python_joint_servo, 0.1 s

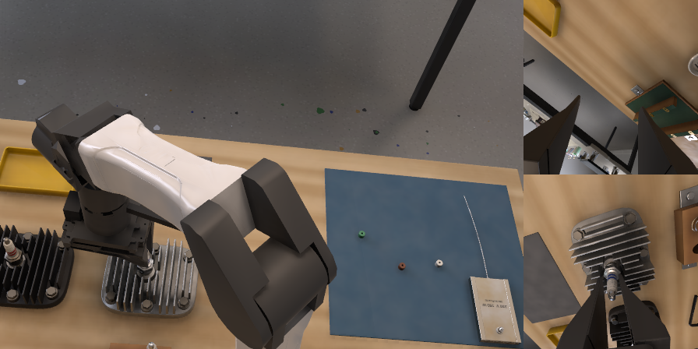R joints 50 7 108 64 90 -38, 250 -112 70, 0 0 -100, -100 4 0, 21. L joints -17 -17 123 48 72 15, 328 316 120, 49 -17 -85, -36 85 -38, 75. Camera -124 -212 832, 57 -5 -82, 9 -99 12
right.servo_j([0.878, 0.125, 1.893, 1.119, 1.571, -0.655])
right.gripper.move(0.021)
left.servo_j([-0.299, -0.292, 2.140, 0.834, 1.256, 0.257])
left.gripper.move(0.075)

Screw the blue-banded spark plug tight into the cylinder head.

right.servo_j([0.921, 0.064, 1.960, 1.112, 1.571, -1.065])
